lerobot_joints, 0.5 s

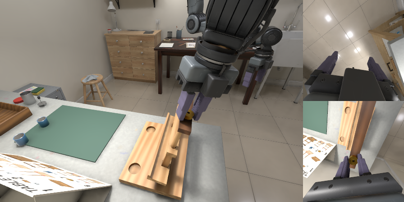R joints 82 6 -119 38 -78 16 144, 584 -216 300, -17 -16 -97, 33 92 -21, 27. L joints 5 1 7 85 30 -90 -37, 444 337 169, 0 0 -100, 0 -100 0, 94. Torso joints 659. Base. Camera 776 -413 513, -73 39 -56, 49 87 -4
{"right_j1.pos": 82.3, "right_j2.pos": 6.3, "right_j3.pos": -119.1, "right_j4.pos": 38.0, "right_j5.pos": -78.4, "right_j6.pos": 16.1, "right_j7.pos": 144.2, "right_grip.pos": 28, "left_j1.pos": 4.9, "left_j2.pos": 0.8, "left_j3.pos": 7.1, "left_j4.pos": 85.4, "left_j5.pos": 29.5, "left_j6.pos": -90.4, "left_j7.pos": -36.7, "left_grip.pos": 100, "t1.pos": 658.6, "forward.pos": 0.0, "left.pos": 0.0, "turn_left.pos": 0.0}

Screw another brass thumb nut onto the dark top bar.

{"right_j1.pos": 80.6, "right_j2.pos": 6.2, "right_j3.pos": -113.9, "right_j4.pos": 34.9, "right_j5.pos": -80.8, "right_j6.pos": 11.7, "right_j7.pos": 162.7, "right_grip.pos": 21, "left_j1.pos": 4.8, "left_j2.pos": 0.8, "left_j3.pos": 7.1, "left_j4.pos": 85.5, "left_j5.pos": 29.5, "left_j6.pos": -90.4, "left_j7.pos": -36.6, "left_grip.pos": 100, "t1.pos": 658.5, "forward.pos": 0.1, "left.pos": 0.1, "turn_left.pos": 0.0}
